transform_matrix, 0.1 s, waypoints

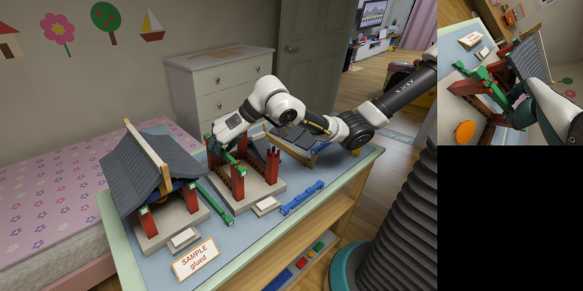R 594 -431 171, 6 -45 -89, 100 8 3, 21, tips 15 28 124, 23 64 125, 7 64 125, -10 42 58, -22 41 52. Base. Camera 807 64 545, -32 -77 -55, -91 42 -7
matrix: -0.060 0.996 0.063 0.594 0.891 0.082 -0.446 -0.431 -0.449 0.029 -0.893 0.171; gripper: 0.021; thumb: 0.015 0.028 0.124; index: 0.023 0.064 0.125; middle: 0.007 0.064 0.125; ring: -0.010 0.042 0.058; little: -0.022 0.041 0.052
base: 0.000 0.000 0.000

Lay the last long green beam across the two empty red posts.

matrix: -0.052 0.997 0.062 0.594 0.895 0.074 -0.439 -0.431 -0.442 0.033 -0.896 0.172; gripper: 0.025; thumb: 0.015 0.027 0.124; index: 0.023 0.067 0.125; middle: 0.007 0.067 0.125; ring: -0.010 0.041 0.062; little: -0.021 0.040 0.057
